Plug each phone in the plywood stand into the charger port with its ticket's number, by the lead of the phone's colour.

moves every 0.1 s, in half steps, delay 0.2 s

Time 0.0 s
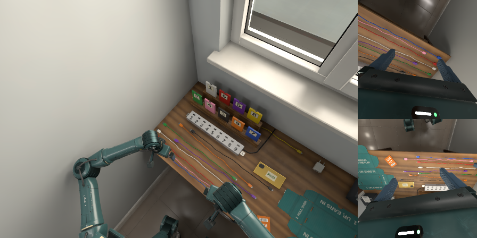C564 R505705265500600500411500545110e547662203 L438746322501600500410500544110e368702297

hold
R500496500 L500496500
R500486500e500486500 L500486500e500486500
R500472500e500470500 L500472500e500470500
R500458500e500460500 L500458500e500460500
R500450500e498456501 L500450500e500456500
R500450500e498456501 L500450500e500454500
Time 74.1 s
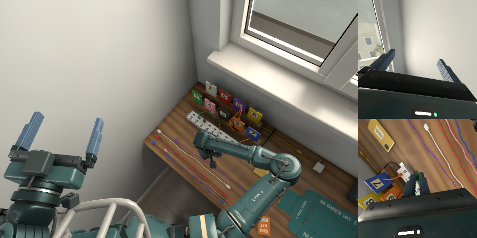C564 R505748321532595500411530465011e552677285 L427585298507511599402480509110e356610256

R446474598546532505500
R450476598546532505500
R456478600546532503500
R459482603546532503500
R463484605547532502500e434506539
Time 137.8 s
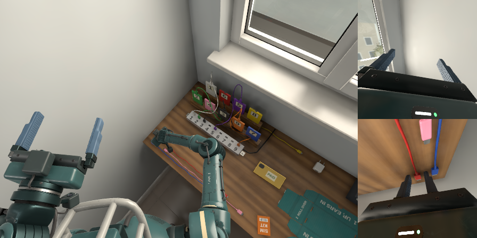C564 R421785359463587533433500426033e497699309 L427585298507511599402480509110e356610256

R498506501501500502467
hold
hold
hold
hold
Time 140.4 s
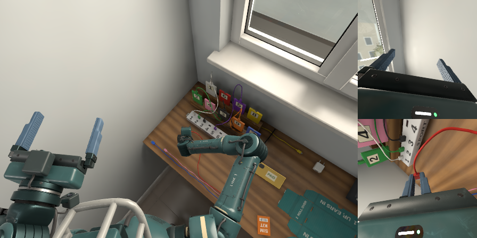C564 R471761355502576565503565424015e530677304 L427585298507511599402480509110e356610256

R569500488496488444500e504510498 Le501508497
R566496490494486443500e503512497
R560498492491486442500e500512500
R558506493489484443500e501524497
R556506496487484444500e503526497
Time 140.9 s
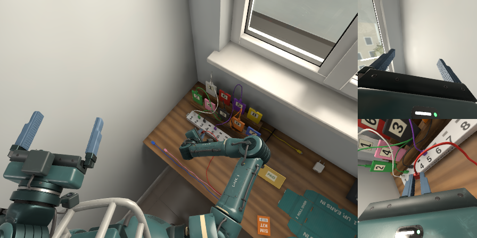C564 R490759352532569565544550426015e532679302 L428585298507511599403480509110e356609256

R553506500486484447500e499520498
R549512502485482449500e496520500
R547516507487484458500e502524495
R544522510489488467500e506524493
R540526515493494481500e510526489
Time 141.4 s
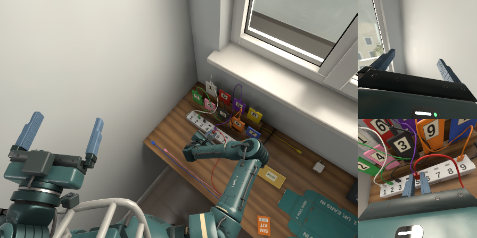C564 R504761352553555564572511431015e532684302 L427585298507511599402480509110e356610256

R530526517e510522489
R519520513
R509512509
hold
hold
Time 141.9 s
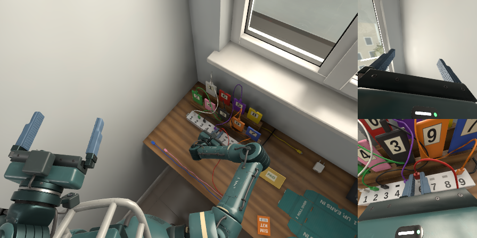C564 R512767355557551564575500434015e534690299 L428585298507511599402480509110e356610256

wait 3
R500504500499498498500
R500510500
R500512500
R500512500
R500510500
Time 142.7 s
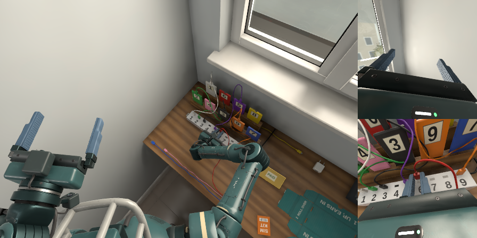C564 R512769356557551565575499434015e533691299 L427585298507511599402480509110e356610256

R500510500
R500510500
R498508501
R500506500498500501500
R502506499
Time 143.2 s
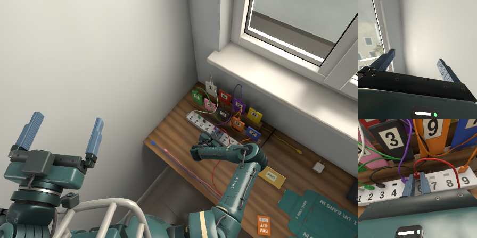C564 R512772356557551565575499434015e532693300 L427585298507511599402480509110e356610256

R502512499
R502518499496500502500
R501518502
R501516502
hold
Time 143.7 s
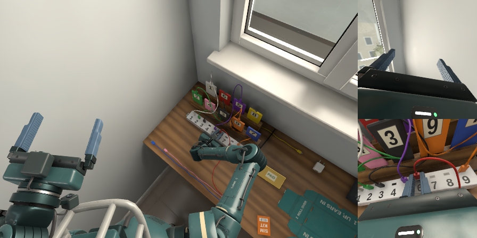C564 R512772355557551565575499434015e532693300 L427585297507510599402480509110e356610256

hold
R501520502497498503500
R501528502
R501534502494500505500
R501536502493500508500
R501538502491498509500
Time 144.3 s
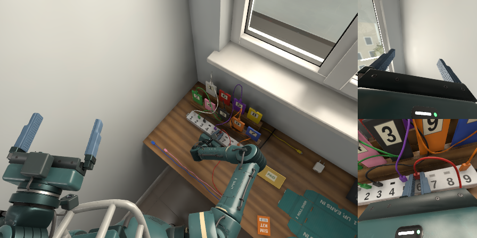C564 R512774356557551564575499434015e531695300 L427585297507510599402480509110e356610256

hold
R501530502492498506500
R501518502495498503500
R501510502496498502500
R500502500498498501500
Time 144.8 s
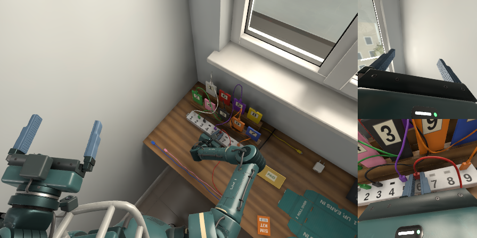C564 R512774356557551564575499434015e531695300 L427585296507510599402480509110e356610256

R501498502
R499496503500498500500
hold
hold
R500496500502500499510
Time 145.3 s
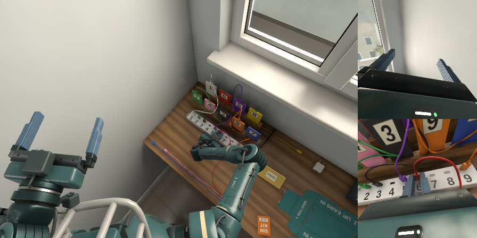C564 R512774356557551564575499434015e532694299 L427585298507511599402480509110e356610256

R500496500502500499509
hold
hold
R499502498
R494496492
R485486483
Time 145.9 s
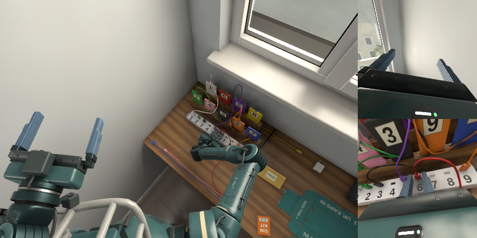C564 R512774356557551565575499434024e532694299 L427585298507511599402480509110e356610256

R476470471498502501500
R469458461494504505500e503474505
R471456456486512513500e512468501
R477458455477520522500
R481458454471528529500
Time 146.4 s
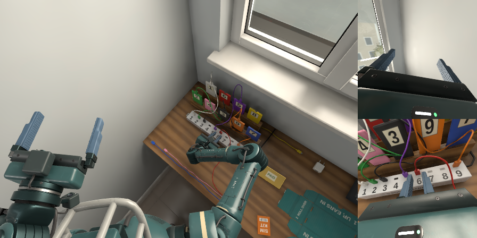C564 R508768350557553563575499433024e533691300 L427585298507511599402480509110e356610256

R481456449468534530497
R483452444465536529500
R486448436463538526500
R492446425464542521500
R497452411465546516500
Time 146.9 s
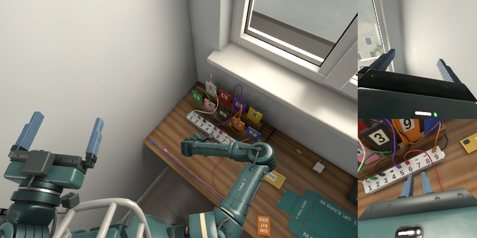C564 R502756336553579531555496417021e539684297 L427585298507511599402480509110e356610256

R502466395469550510500e519486485
R505482383475552503500e519480485
R512502378482556495500e521496479
R515522381488558488500e522514477
R515542390499556483500
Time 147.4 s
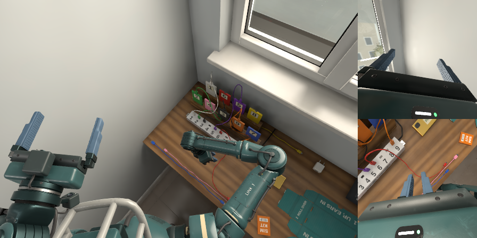C564 R501745314545589489522477405021e545679293 L427585298507511599402480509110e356611256

R514554406510554478500
R514562425518550476500
R513566443522544477500
R511566462524536480500
R508562474522526485500
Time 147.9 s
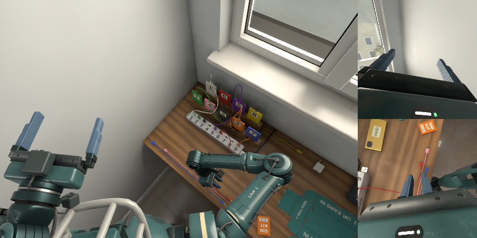C564 R505756283545582466466481408021e549685287 L427585298507511599402480509110e356610256

R506556484514514491500
R505546491505506497500
R503530497
R502516499
R500508500
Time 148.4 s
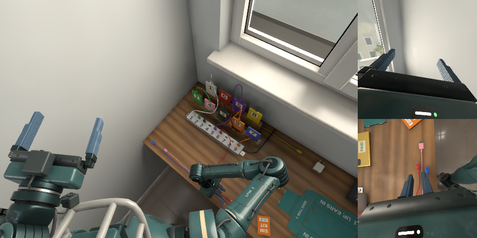C564 R508772276549582469446500416021e548694287 L427585298507511599402480509110e356610256

hold
hold
hold
hold
R507504497
R515512495e506496495
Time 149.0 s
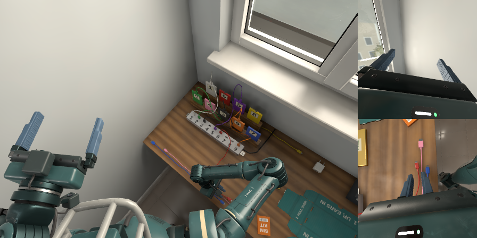C564 R508774276548582469446500416021e548695286 L427585298507511599402480509110e356610256

R525528493e509498491
R532538492
R524540491
R513534494
R505522497
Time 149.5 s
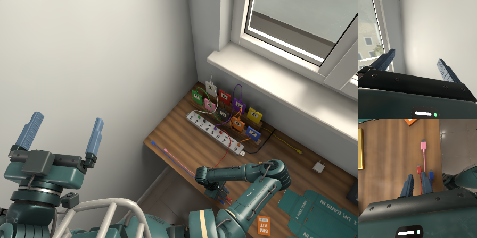C564 R513780275548582469446500416021e549695284 L427585298507511599402480509110e356610256

R500510500
R497506499
R497504497
R496504495
R497504493
